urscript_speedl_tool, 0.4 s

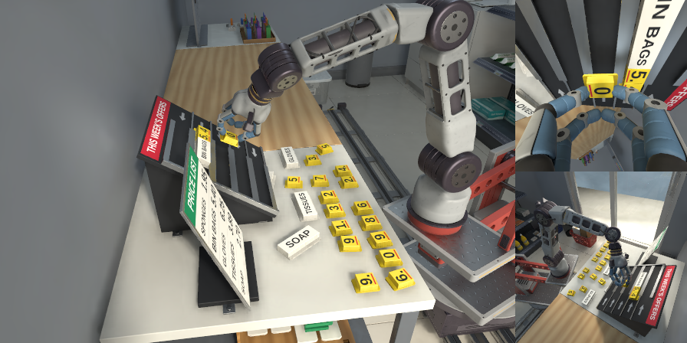R -82 455 905, -47 77 43, -87 -49 -8, 30, tips 18 -23 147, 18 23 146, -18 7 141, -18 -8 141. Base. Camera 629, -2 55 84, 100 4 0

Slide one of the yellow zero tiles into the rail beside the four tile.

speedl(in_tool([-0.130, 0.119, 0.101, -0.19, 0.01, 0.08]), a=5)
rq_move(223)
set_thumb([0.000, 0.000, 0.000])
set_index([0.000, 0.000, 0.000])
set_middle([0.000, 0.000, 0.000])
set_ring([0.000, 0.000, 0.000])
set_base([0.000, 0.000, 0.000])
